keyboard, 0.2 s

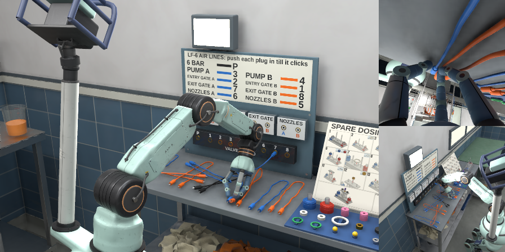R 147 801 1526, -29 82 -50, 83 -5 -56, 11, tips 0 -30 147, 1 0 145, -8 2 148. Base. Camera 1677, -1 32 95, 100 3 0

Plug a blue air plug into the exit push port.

> x11 thumb 0 3 0
